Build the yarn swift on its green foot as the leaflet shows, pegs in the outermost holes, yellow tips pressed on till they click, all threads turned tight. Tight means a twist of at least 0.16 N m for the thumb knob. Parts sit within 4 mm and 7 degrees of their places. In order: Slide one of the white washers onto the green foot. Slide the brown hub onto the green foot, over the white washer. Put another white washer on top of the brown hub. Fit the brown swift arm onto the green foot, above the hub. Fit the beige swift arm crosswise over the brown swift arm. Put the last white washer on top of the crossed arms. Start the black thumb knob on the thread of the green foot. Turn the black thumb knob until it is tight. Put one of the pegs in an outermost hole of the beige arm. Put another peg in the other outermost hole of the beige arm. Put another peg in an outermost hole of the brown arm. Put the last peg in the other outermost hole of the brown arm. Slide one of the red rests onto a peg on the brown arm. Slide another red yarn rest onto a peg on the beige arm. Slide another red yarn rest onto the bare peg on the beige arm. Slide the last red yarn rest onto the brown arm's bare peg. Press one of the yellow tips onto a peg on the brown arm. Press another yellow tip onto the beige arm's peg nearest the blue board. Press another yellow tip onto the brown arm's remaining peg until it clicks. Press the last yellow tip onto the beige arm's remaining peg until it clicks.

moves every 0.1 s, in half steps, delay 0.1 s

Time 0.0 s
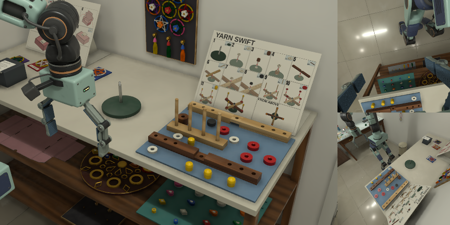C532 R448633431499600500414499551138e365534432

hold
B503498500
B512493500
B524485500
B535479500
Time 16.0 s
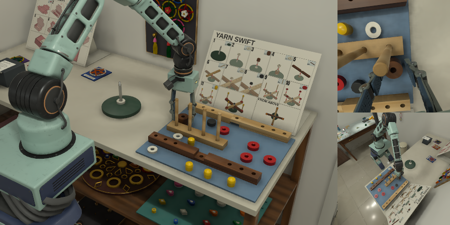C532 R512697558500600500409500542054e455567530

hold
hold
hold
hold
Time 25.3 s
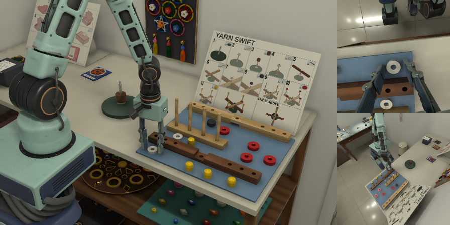C532 R485699516500600500409500542046e450549509

R500500500
hold
hold
hold
R498478502500500500495
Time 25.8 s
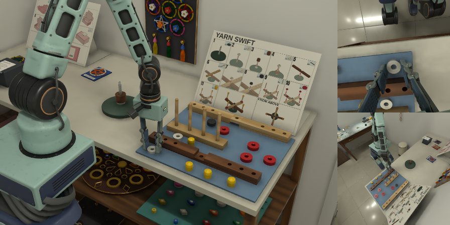C532 R485699516500600500409500542033e450549509

R497454508
R486434531e431472488
R477430554
R467438572
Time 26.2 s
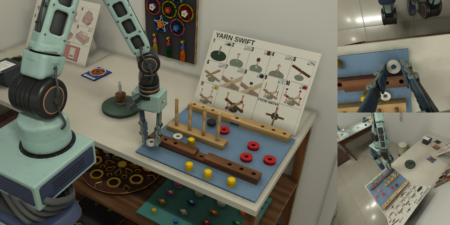C532 R484690519500600501409500542033e441544507

R461450583
R460460591
R460468593
R458474593
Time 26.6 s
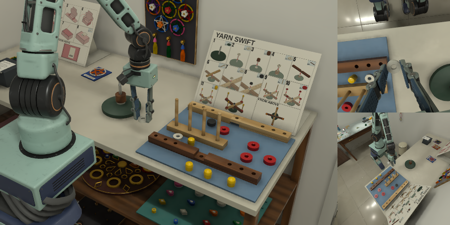C532 R476679536500600499409501542033e429541506

R458476593
R458478593
R458478593
R458478593e474516532
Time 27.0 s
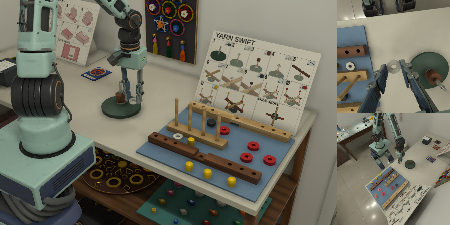C532 R467673556500600499409501542033e423543511

R456480593e474520536
R456482595e476522538
R460486589e480524537
R470498568
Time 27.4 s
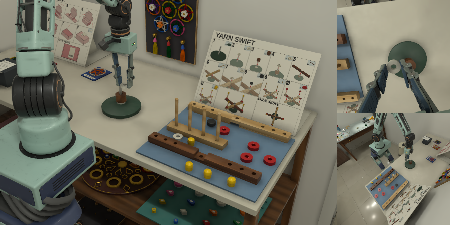C532 R458669576500600499409501542033e417547518

R481512543
R491510521
hold
hold
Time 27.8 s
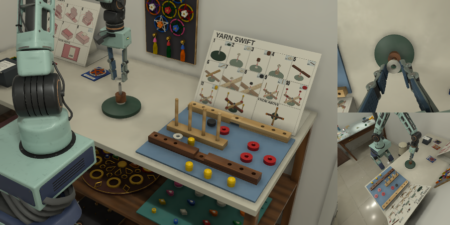C532 R453670587500600499409501542033e415552524

hold
hold
R500504500
R500506500
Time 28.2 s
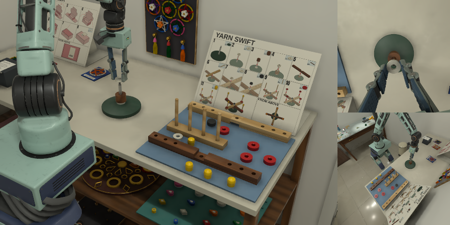C532 R453670587500600500409500542033e415551524

R500510500
R500510500
R500510500
R500508500
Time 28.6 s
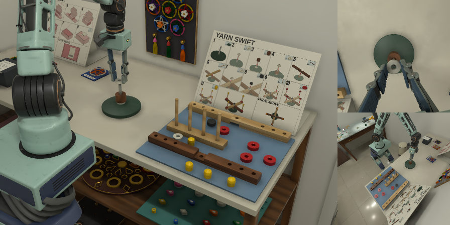C532 R453672587500600500409500542033e416552525

R500510500
R500510500
R500510500
R500510500
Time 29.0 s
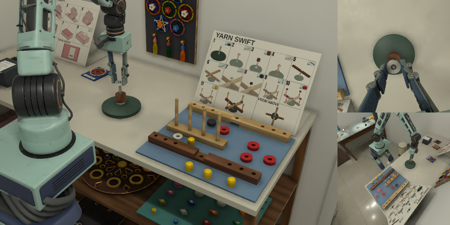C532 R453674587500600499409500542033e416553526

R500510500
R500508500
hold
R500502500
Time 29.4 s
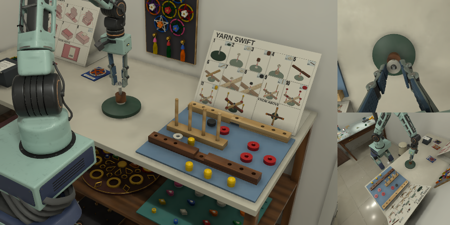C532 R453675587500600500409500542033e416554527

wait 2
R500516500
R500530500
R500536500
R500532500502500500500
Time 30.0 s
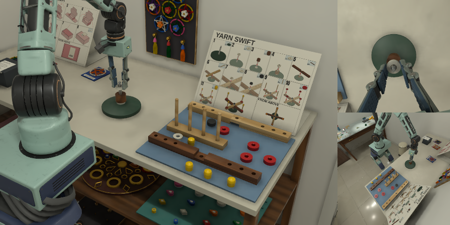C532 R453679587500600499409500542033e416555529

R500524500
R500514500
R500506500
R500502500500500500513
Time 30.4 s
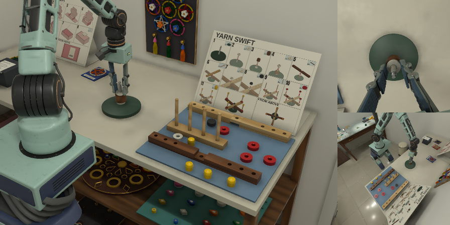C532 R453684587500600500409500542033e417557531

hold
hold
hold
hold
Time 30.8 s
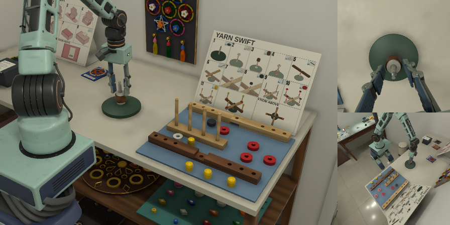C532 R453685587500600500409500542046e417557531

hold
R500474500
R502446498500500500504
R503420490500498500500
R508414473500492500500
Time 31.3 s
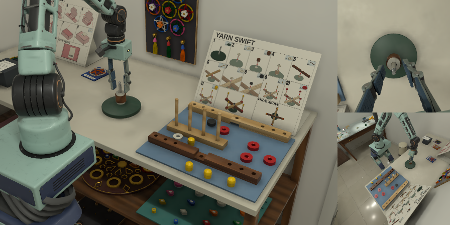C532 R453679587500600500409500542047e417554528

R522442442500482500500e504460442
R534482414498474500500
R542510401498468500500
R546518399498464500500
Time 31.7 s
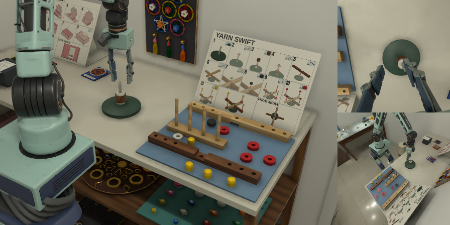C532 R458667575500600501405500531050e418546516

R550520401498460500500
R552520406498458500500
R556520408498456498500
R560520410498456498500
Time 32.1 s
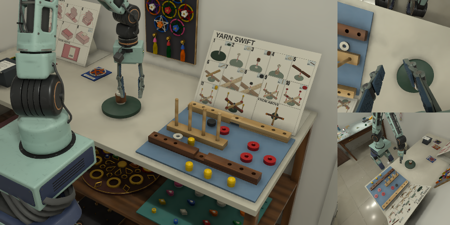C532 R468671554499600501400499502050e425541506

R565522414498456498500
R569522417498454500500
R571520421498454500500
R577520423498454498500
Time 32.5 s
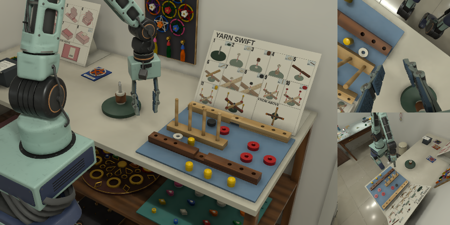C532 R482676535499600500405500468050e434541502

R581520427498456498500e552512501
R584520430500456498500e558516500
R586520436500460500500e564520496
R590522438498462498500
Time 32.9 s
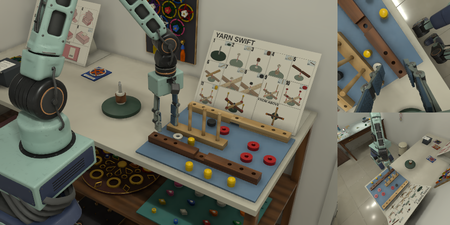C532 R499680520499600500420500439050e446543501

R593522444498464498500
R591522450500468498500
R570526463500478498500
R547528477500488498500
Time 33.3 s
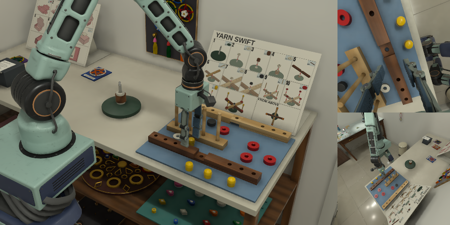C532 R519685508499600500439500421050e461549498

R521518491500494498500
R508506497
hold
hold
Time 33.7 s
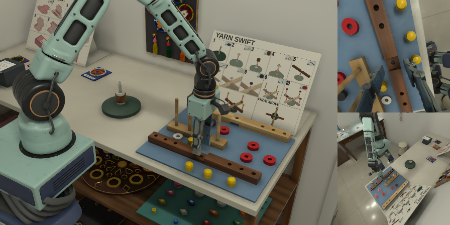C532 R525689505500600500444500417050e468553497

hold
R498500500
hold
hold
hold
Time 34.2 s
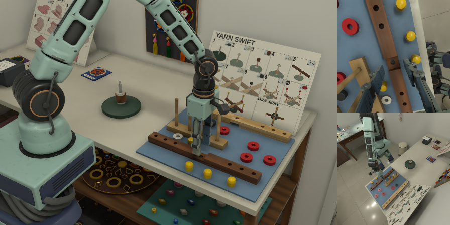C532 R525689505500600500444500417050e467553497

R500520504
R502542506
R504550504
R502542502
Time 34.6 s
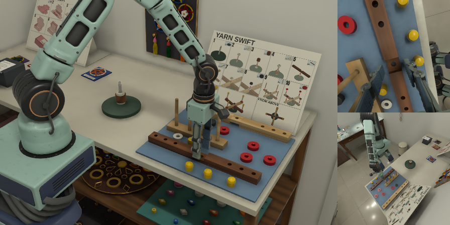C532 R526694505500600500444500417050e470555498

R500524500
R500506500
hold
R500500500500500500477
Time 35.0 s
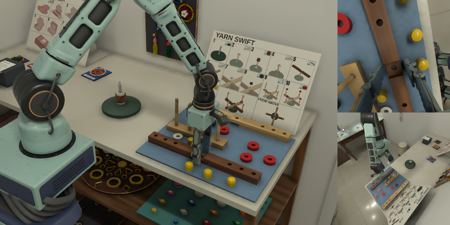C532 R526699505500600500444500417050e473558499

R500500500e497502508
hold
hold
hold
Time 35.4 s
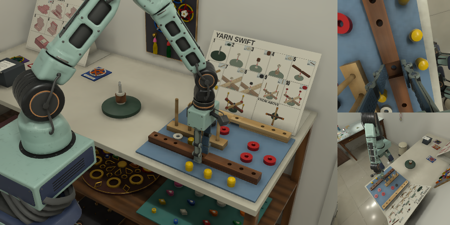C532 R526699505500600500444500417036e473559500

hold
hold
hold
R500476500
R494450502500502500500
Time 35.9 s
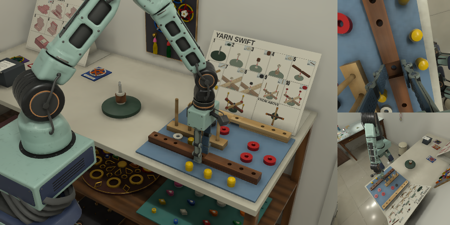C532 R526698505500600500444500417036e473559500

R465438516500508500500
R434442532500518500500
R417454544500526500500
R417466547500532502500
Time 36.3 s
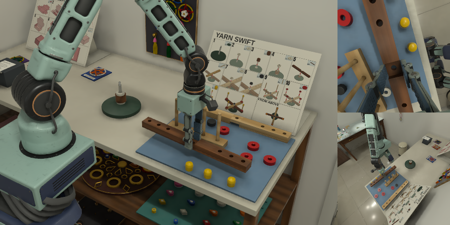C532 R516686510501600500436501423036e462551499

R423476549500534502500
R427478549500534502500
R433480546500534502500
R437484548500536502500
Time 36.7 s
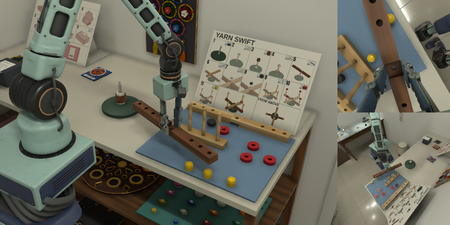C532 R499681520501600500419500442036e447544501

R441484550502536502500e453490511
R443484552502534500500e455492511
R447484554500534500500e460494507
R449484553500536500500e466496506
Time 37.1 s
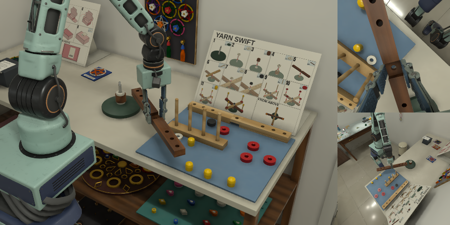C532 R487678531501600500406500465036e437542503

R451484553502536502500e468498506
R453484555502536502500
R456484557502534502500
R454484561500534500500
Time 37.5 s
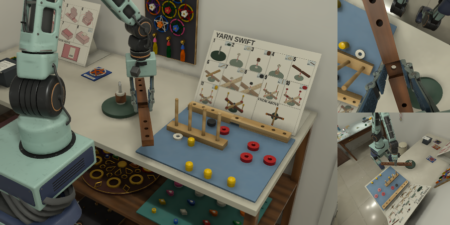C532 R476674543500600500400500492036e429541505

R456486561500536500500
R458486565502536502500
R460484567502534502500
R461484571502534500500
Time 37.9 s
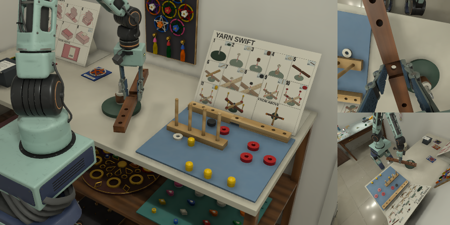C532 R467671556500600500402500519036e423542508

R461484575500534500500
R461484579502534500500
R462486589502534500500
R462490591502532502500e469532550
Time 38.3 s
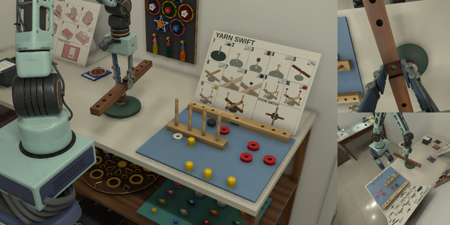C532 R458668573500600499410501544036e418545515

R473502572502522502500e477530546
R483510549502512500500e488524533
R493508522
R498502506
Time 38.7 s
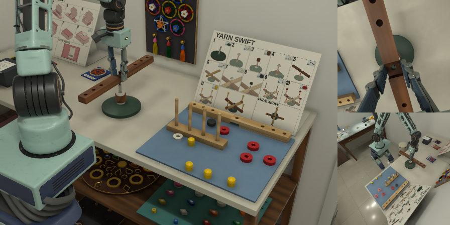C532 R453669587500600499418500557036e413552525

hold
hold
hold
R500500500
R500502500
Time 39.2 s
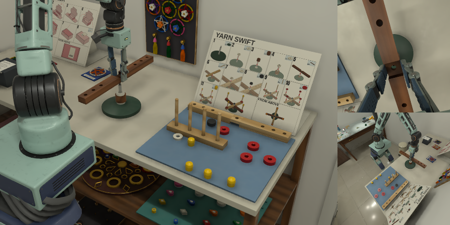C532 R453669587500600500417500556036e413552525

R500506500
R500508498
R500508498
R500508500
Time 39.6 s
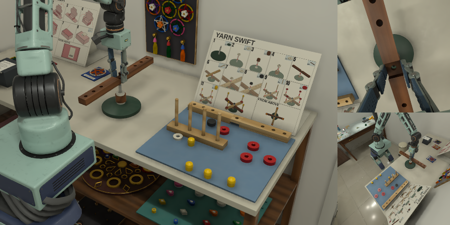C532 R453671587500600500417500556036e413552525

R500508500
R498508500
R498508500
R500508500
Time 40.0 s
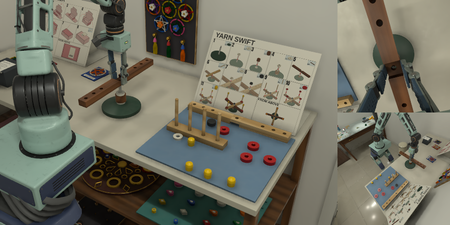C532 R453673587500600500417500556036e413553526

R500508500
R500508498
R500508498
R500508500
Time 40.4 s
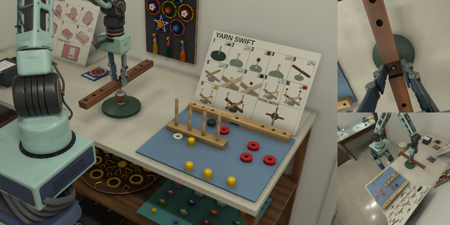C532 R453675587500600500417500556036e413554527

hold
hold
hold
R500510500
R500522500
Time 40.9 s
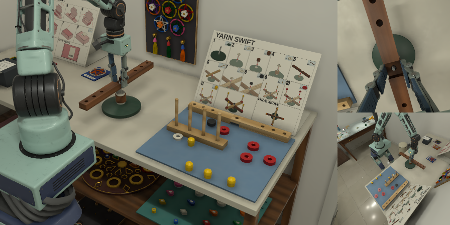C532 R453675587500600500417500556036e413554528

R498528500
R498524500
R498516500
R498510500
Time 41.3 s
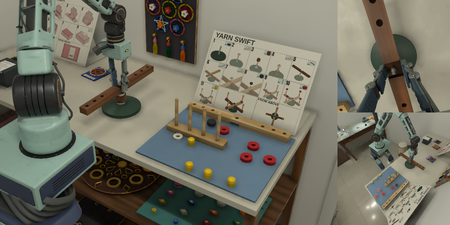C532 R453681587500600500417500556036e414556530

hold
R500502500500500500512
hold
hold
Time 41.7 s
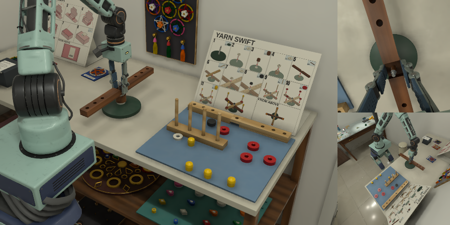C532 R453682587500600500417500556037e414557531

hold
hold
hold
R500474500
R504448500500498500496
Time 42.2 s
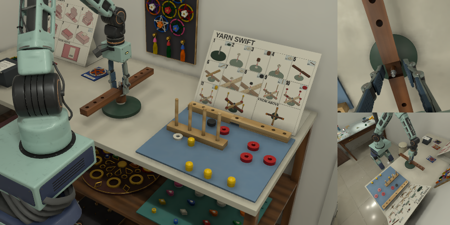C532 R453682587500600500417500556048e414557531

R524430492500494500500
R549436487500486500500
R581466479498476500500
R599502476498466500500
